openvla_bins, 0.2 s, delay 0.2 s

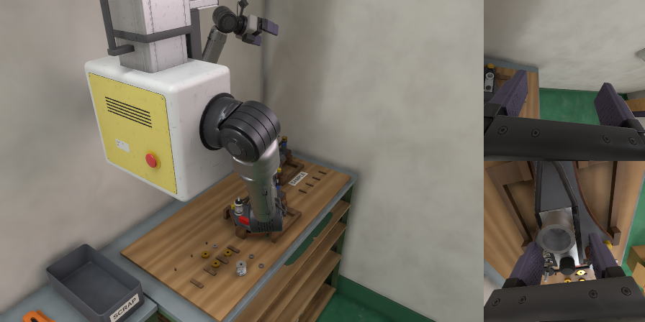R 81 101 1411, 1 86 51, 80 30 -52, 64. L 88 -460 1332, 84 13 53, 54 -8 -84, 94. Base. Camera 972, -1 -86 -51

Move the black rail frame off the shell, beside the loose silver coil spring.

128 130 129 128 128 128 172 128 128 128 128 128 128 255 128 128 128
